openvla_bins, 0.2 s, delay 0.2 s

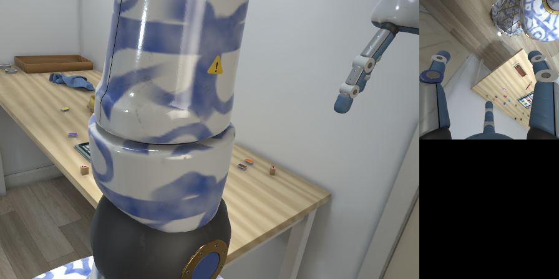R 234 -53 456, -12 91 40, -86 -30 41, 142, tips 0 -82 147, 71 41 147, -71 41 147. Base. Camera 517, 12 -91 -40

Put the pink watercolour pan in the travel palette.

128 128 128 128 128 128 255 128 128 128 128 128 128 128 128 128 120 160 119
